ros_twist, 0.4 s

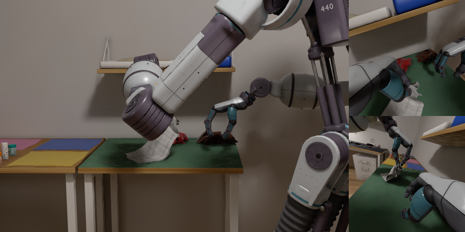R 489 -149 843, 2 37 -93, 91 37 17, 37, tips 21 30 153, 30 86 154, 6 87 155. L 610 7 914, -20 -18 -96, -73 69 2, 0, tips 21 -45 153, 30 -65 155, 6 -60 154. Base. Camera -784 1398 1202, 69 -71 -14, -72 -70 -1

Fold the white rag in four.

right_twist: {linear: {x: 0.000, y: 0.000, z: 0.000}, angular: {x: 0.00, y: 0.00, z: 0.00}}
right_gripper: {position: 0.036}
right_thumb: {thumb_x: 0.000, thumb_y: 0.000, thumb_z: 0.000}
right_index: {index_x: 0.000, index_y: 0.000, index_z: 0.000}
right_middle: {middle_x: 0.000, middle_y: 0.000, middle_z: 0.000}
left_twist: {linear: {x: -0.019, y: -0.030, z: -0.034}, angular: {x: -0.07, y: 0.15, z: 0.50}}
left_gripper: {position: 0.000}
left_thumb: {thumb_x: 0.000, thumb_y: 0.000, thumb_z: 0.000}
left_index: {index_x: 0.000, index_y: 0.000, index_z: 0.000}
left_middle: {middle_x: 0.000, middle_y: 0.000, middle_z: 0.000}
cmd_vel: {linear: {x: 0.000, y: 0.000}, angular: {z: 0.000}}
